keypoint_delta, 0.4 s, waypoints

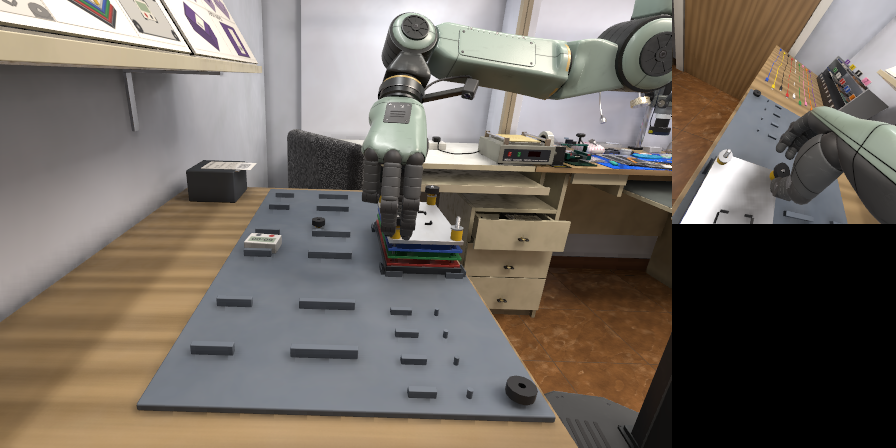R 95 184 512, 0 100 0, -24 0 -97, 40, tips 15 25 149, 31 84 150, 8 84 150, -14 48 80. Base. Camera 281, 1 36 93, 100 -3 0

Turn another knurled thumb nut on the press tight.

R496500466499500496501500504t506502501m500499500r500500500 B500500500
